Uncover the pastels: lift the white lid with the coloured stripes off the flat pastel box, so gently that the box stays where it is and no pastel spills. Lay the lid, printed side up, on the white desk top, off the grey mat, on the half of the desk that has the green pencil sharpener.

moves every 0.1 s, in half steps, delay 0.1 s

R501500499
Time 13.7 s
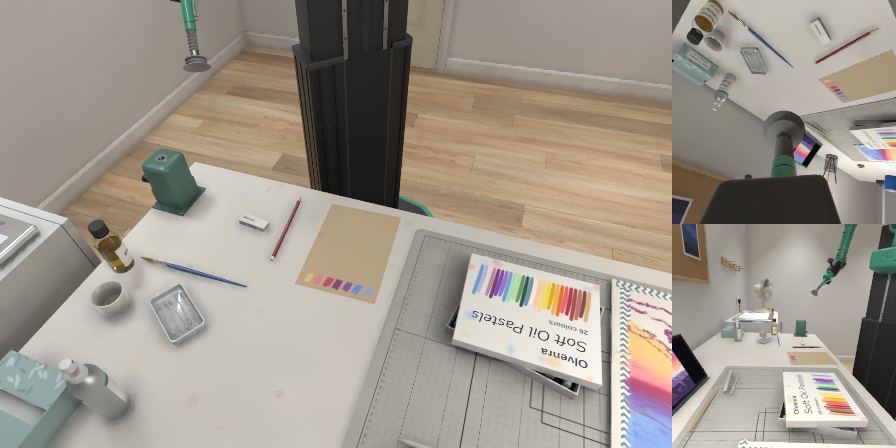C548 R438582414510570430584532544040e461460463

R507502487501496501500
R516506468501492501500
R527512446503486503500
R536516427504480507500
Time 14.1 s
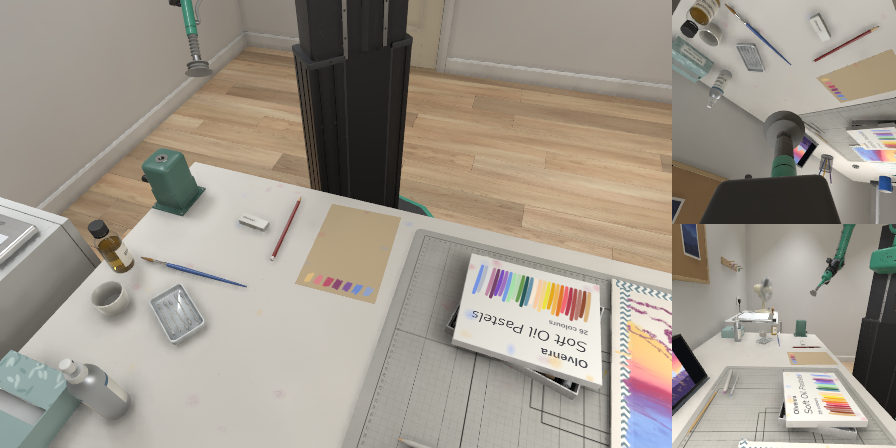C548 R441584407514571431581532549040e461461457

R545518418505478510500
R552518417506478511500
R557520419506478511500
R560520422505478513500
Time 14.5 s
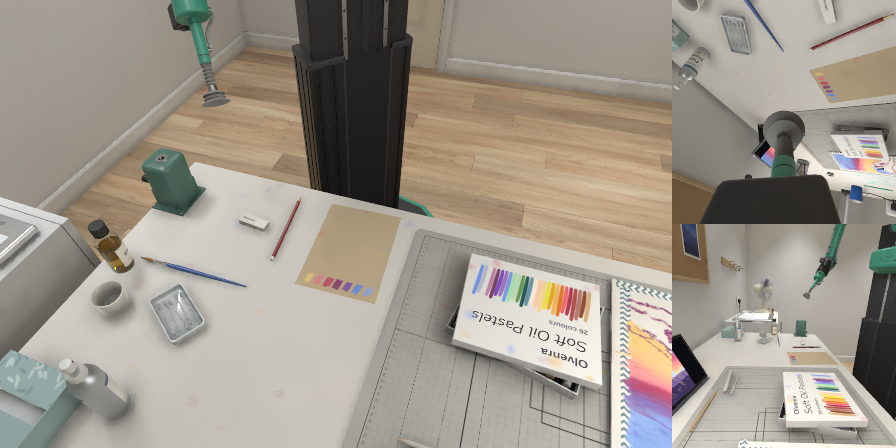C548 R452588389520576438568535564040e465462442

R565520426505480513500
R569520430505480515500
R572520433503480514500
R576520437502482513500
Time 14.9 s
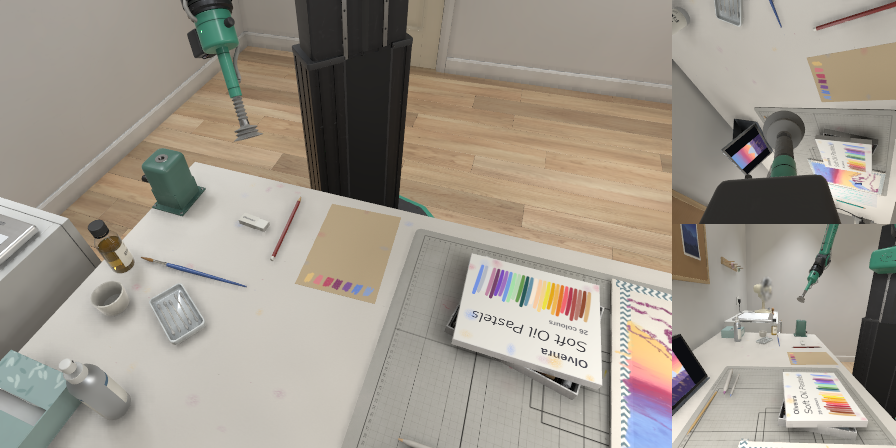C548 R467593373521580444553539575040e473463427

R578520441500480514500
R581518447499480513500
R584518450499480510500
R586520452497480509500
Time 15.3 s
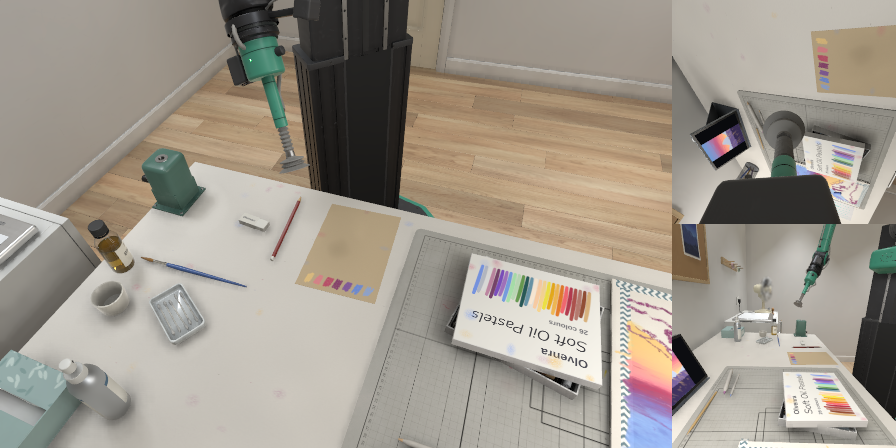C548 R485597360522582447537543582040e485466415

R588522457496478504500
R588522462494476503500
R590522466496476502500
R594522471494476500500
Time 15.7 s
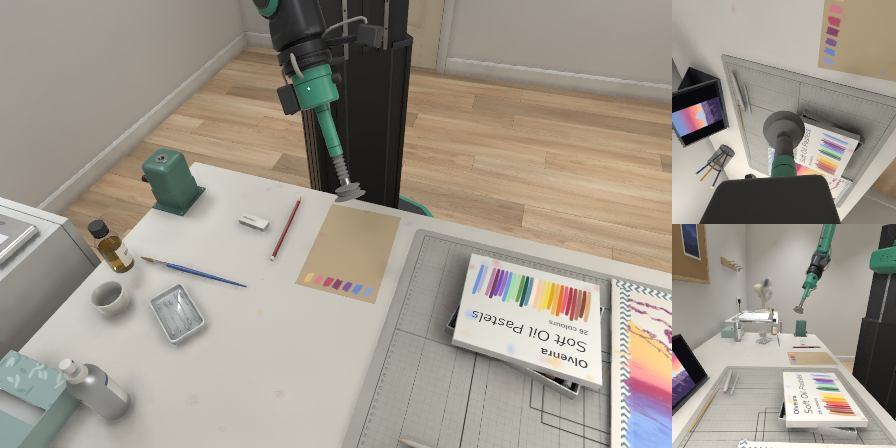C548 R505602351528582450521546586040e496471407

R596522475494476500500
R594522479496476499500
R593522483496476499500
R596524489496476499500
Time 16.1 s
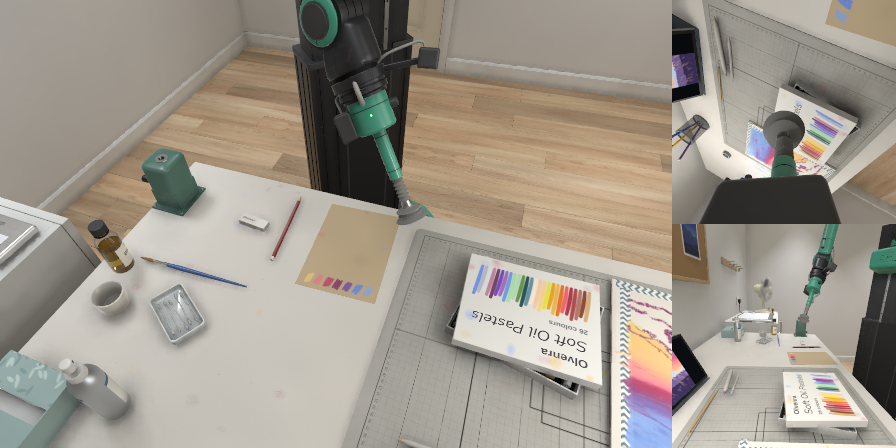C548 R526608346537580453505548587040e506477400

R596524492496476499500
R595526496499478499500
R593528500500478500500
R592530502500478500500
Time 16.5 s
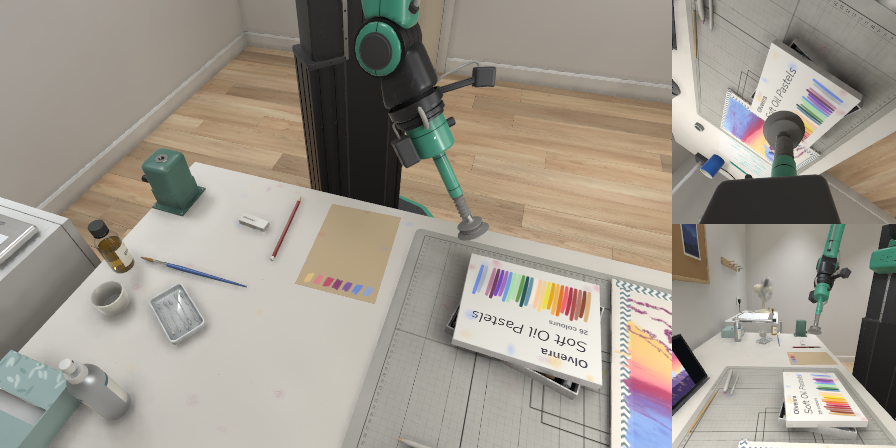C548 R548614344545580460490549586040e519484396

R588534503499480499500
R584536505499482499500
R565534504499486499500
R540532499499490499500
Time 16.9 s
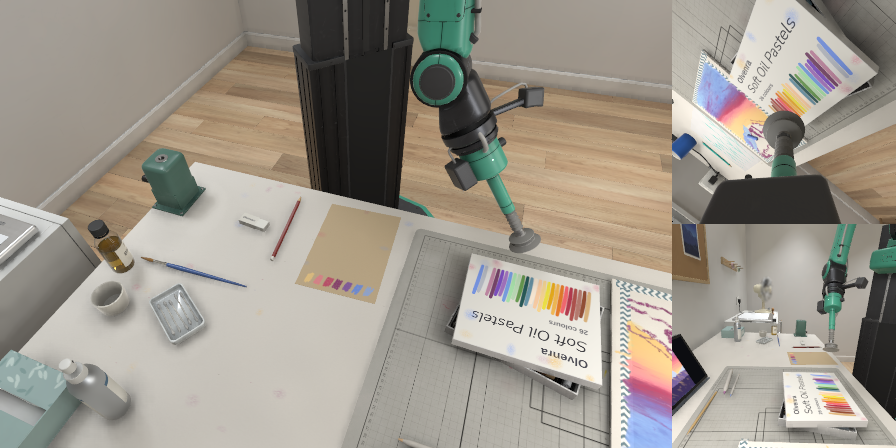C548 R566622345550580466478550584040e529493394

R517520500
R504506501
hold
hold
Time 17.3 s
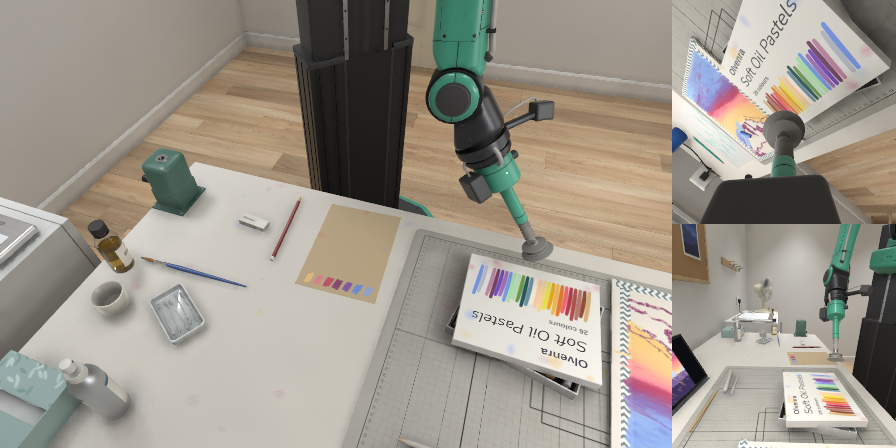C548 R569625344551579467477550583040e531496393

hold
hold
hold
R496498502
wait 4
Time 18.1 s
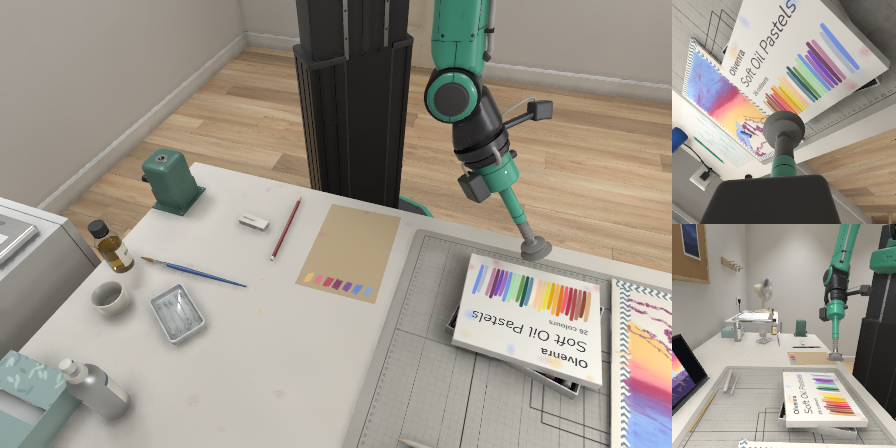C548 R569625344551579467477550583040e531496393

hold
hold
hold
hold
hold
hold
hold
R499498499
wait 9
R501512499505504510500
R506526494510506518500
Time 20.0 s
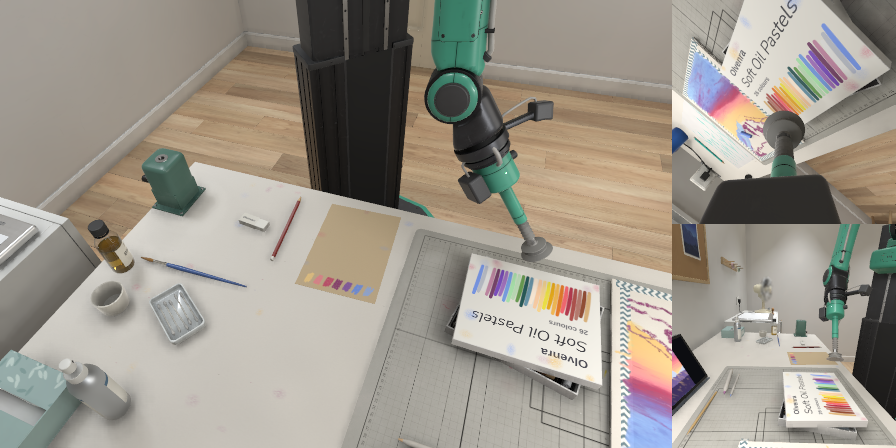C548 R568625344550580467477549584040e532496393

R508530494513508524500
R506528494512508528500
R504522496511508527500
R503518497511508524500
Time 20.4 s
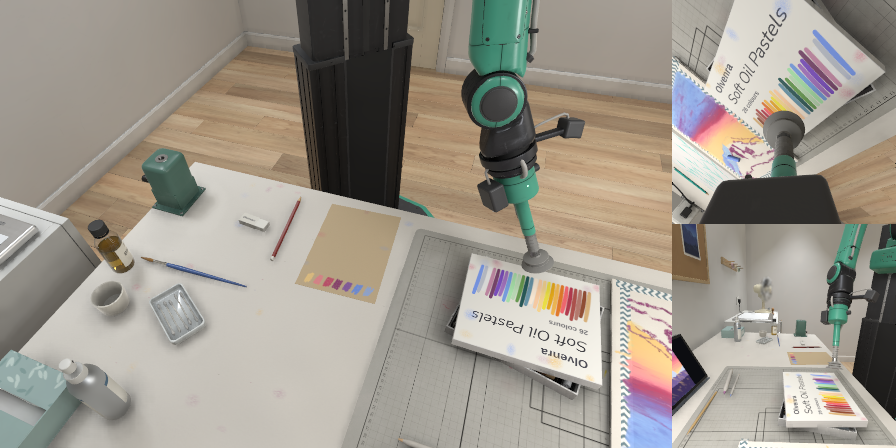C548 R571632343533591473473536589040e541497392

R503516497509506522500e538510495
R503516497508504521500e531518502
R504516496508504521500
R503522494511504527500
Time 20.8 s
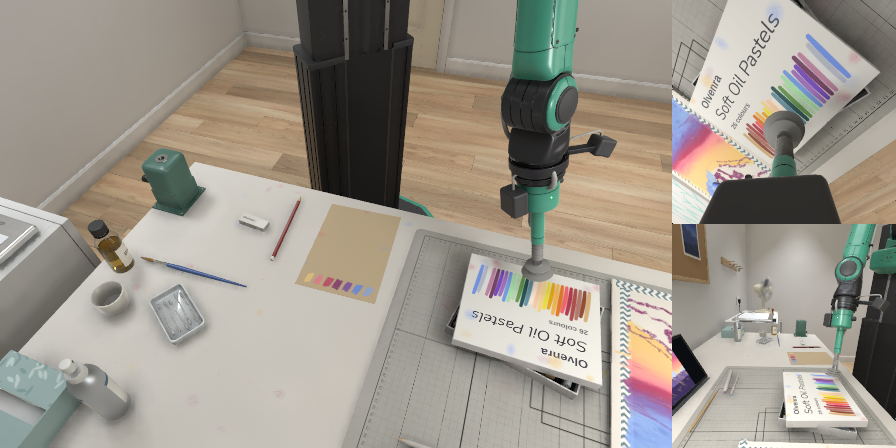C548 R572635342520596478472527592040e547499391

R501536493512506534500
R494542486512508539500
R484544482507508537500
R480538481501506528500
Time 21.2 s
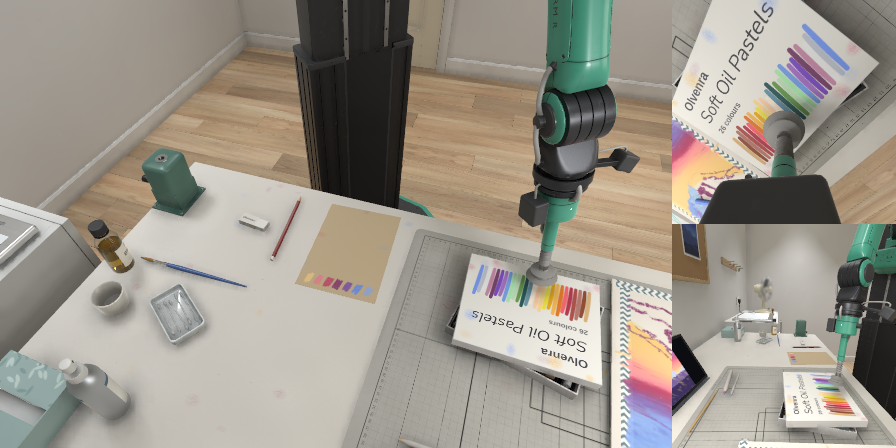C548 R574641342505599487470514594040e554510392

R491524492
R497514497
R496512502
R496508502500500500460
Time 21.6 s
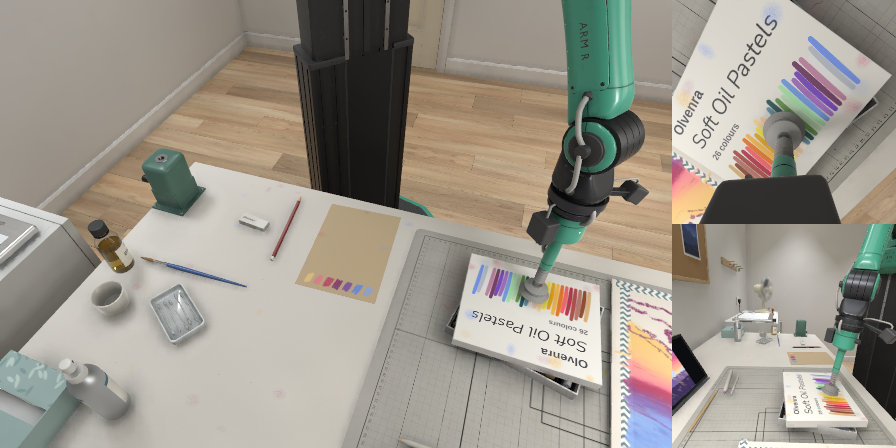C548 R572647340496599487471512595040e555516393

R497506503
R497504503
hold
hold
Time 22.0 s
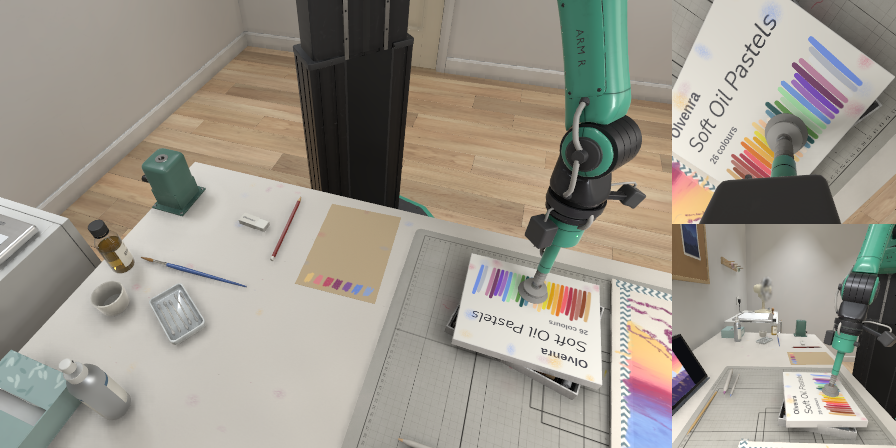C548 R572648340496599487471511595000e554517393

hold
hold
hold
hold
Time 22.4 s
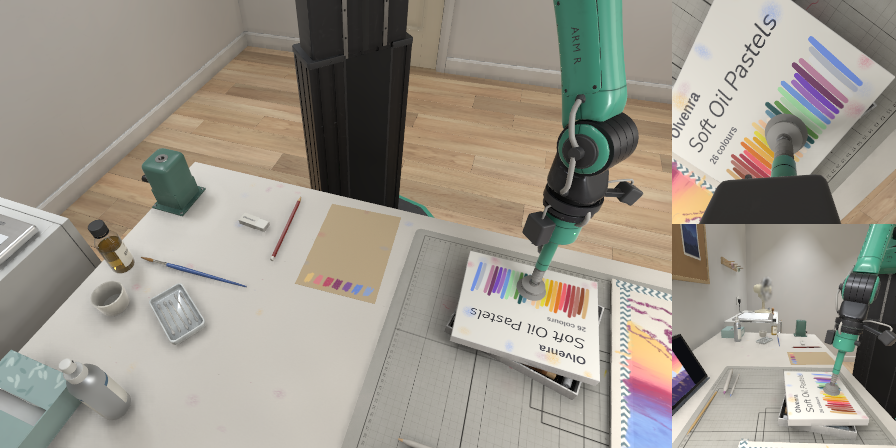C548 R572648341496599487471511595000e554518393

hold
hold
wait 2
R500502494
R501504493
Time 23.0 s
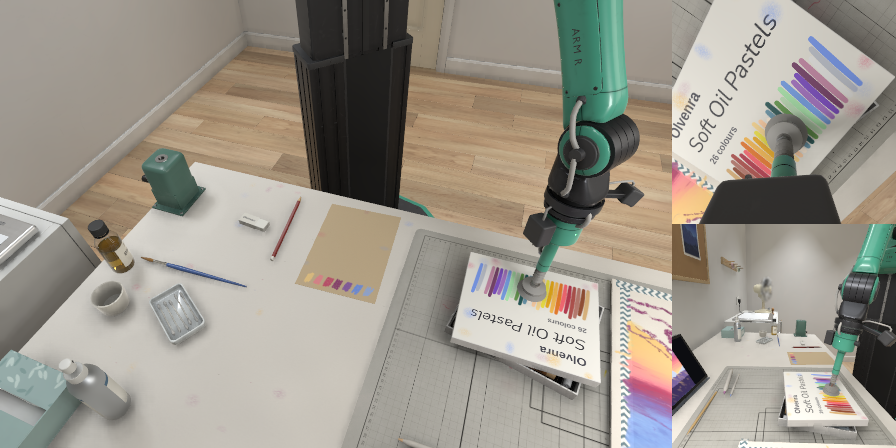C548 R572648341496599487471511595000e554518393

hold
hold
hold
R498498496
R498490496
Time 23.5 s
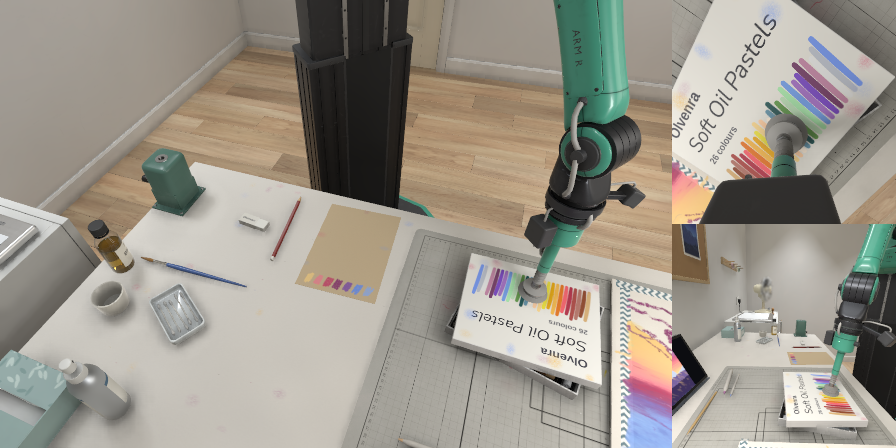C548 R572648340496599487471511595000e554518393

R500482497
R498478496
R490472496
R476466494
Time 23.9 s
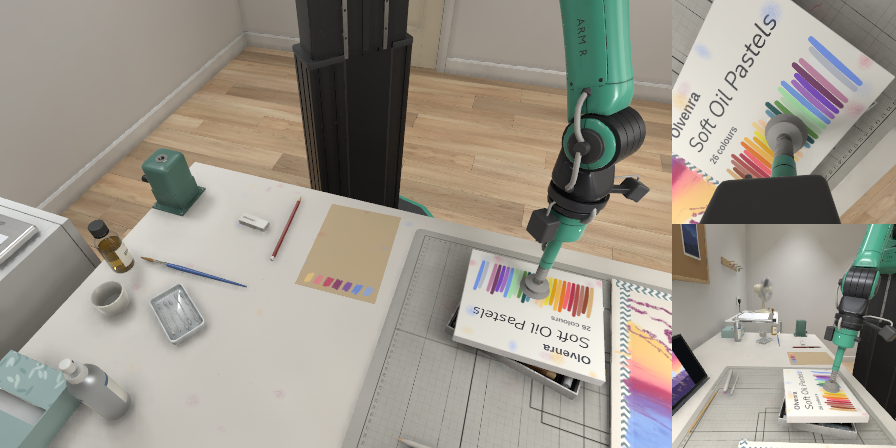C548 R572644340496599487471511595000e554513393

R450470489
R426480488
R408490487
R399496484
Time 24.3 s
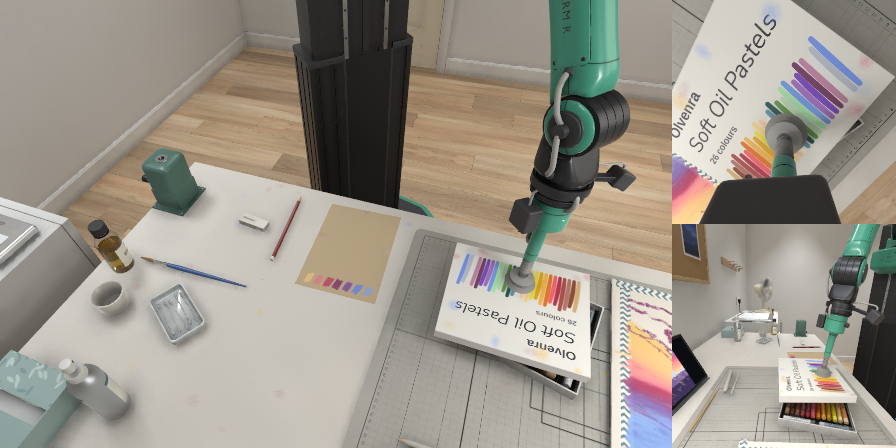C548 R559638338497599487471511595000e545505389

R395500483
R393500482
R395502483
R395504483
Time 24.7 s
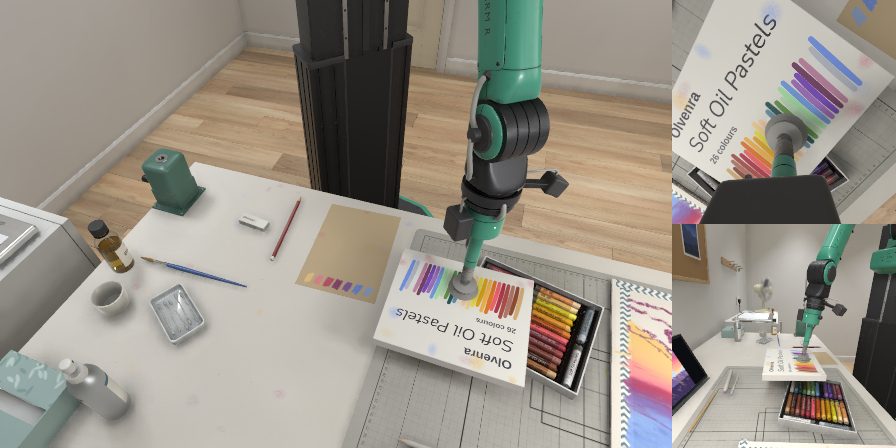C548 R536637335497599487471511595000e531504386

R393504484
R395502483
R393502482
R395504483
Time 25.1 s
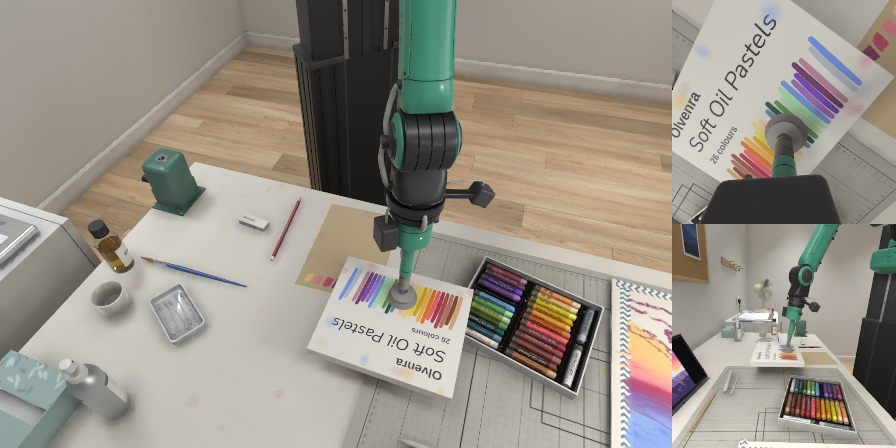C548 R512638332497599487471511595000e515506386

R395504483
R395506483
R402512484
R409522485
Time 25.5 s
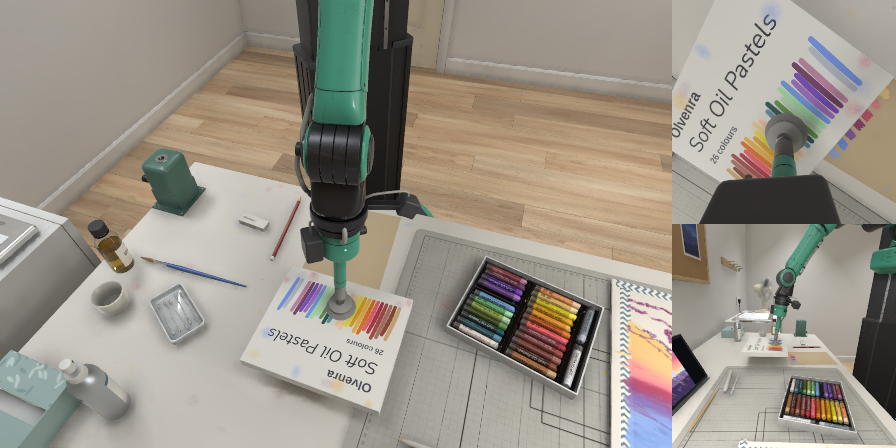C548 R489638329497599487471511595000e502513388

R430530486
R452538490
R471540492
R487536493
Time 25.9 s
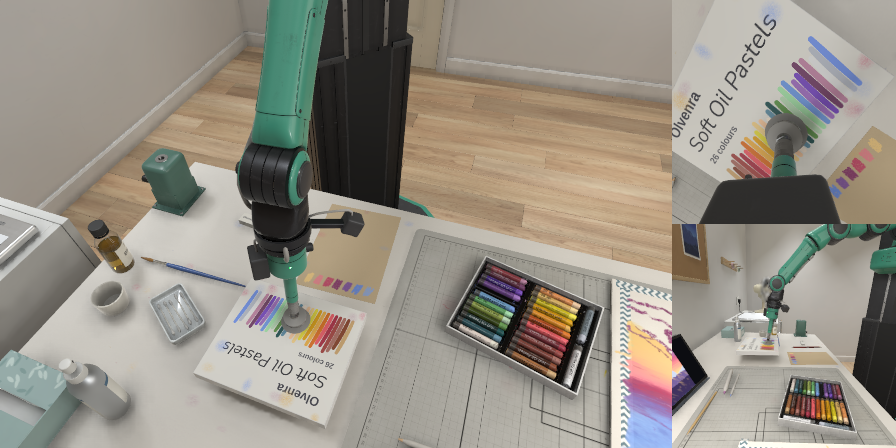C548 R476645328497599488471511595000e497526392

R496532496
R497526497497500500500
R498516496
hold
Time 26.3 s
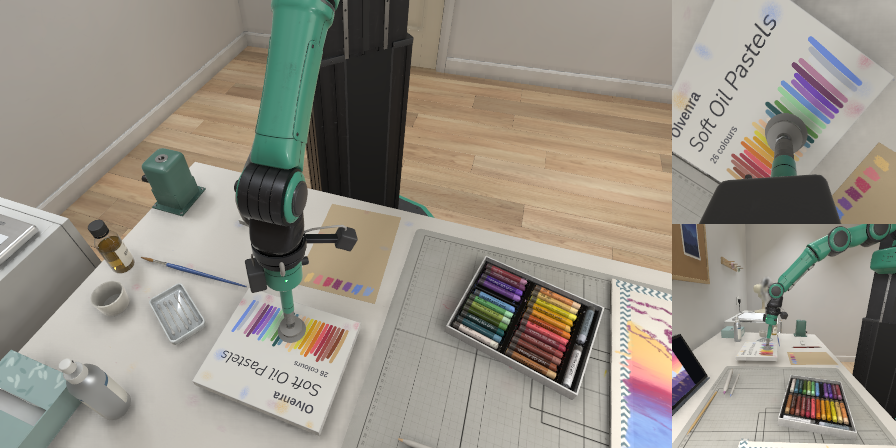C548 R475651328497599487471512595000e497533394

hold
hold
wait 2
R497504494
hold
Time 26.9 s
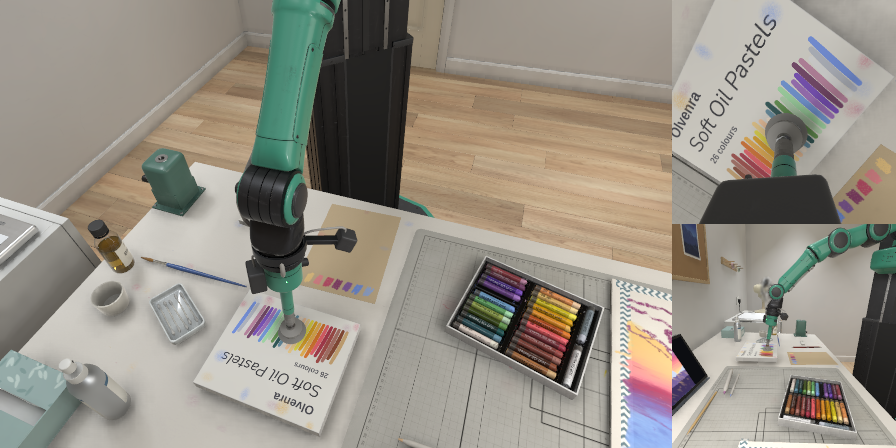C548 R475651328497599486471512595000e497533394

R497504494
hold
hold
hold
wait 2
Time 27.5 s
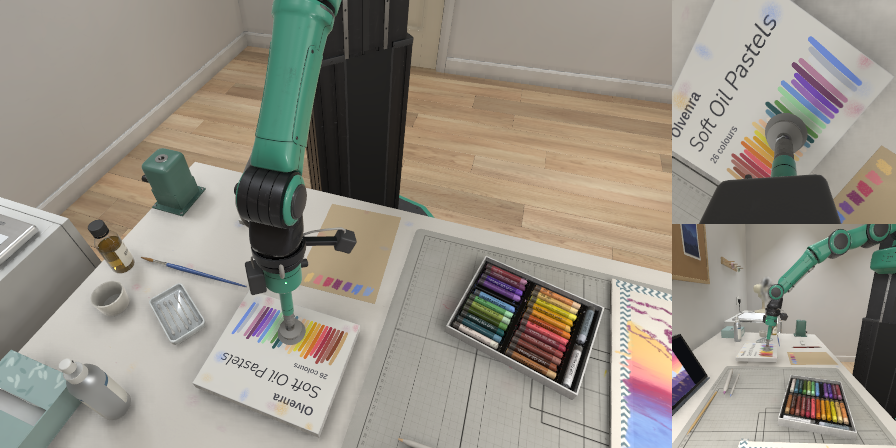C548 R475651327497599486471512595000e497534394

hold
hold
Re502506504
R498504496
R498502496
hold
R498502496
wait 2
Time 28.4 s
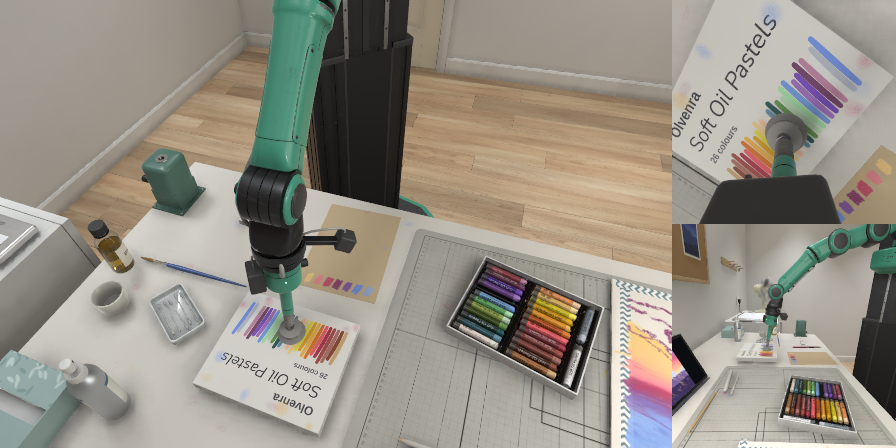C548 R475651328497599486471512595000e497534394

hold
R498504496
R498506496
R498508496
R497508494e500500497
R497510494e498500496
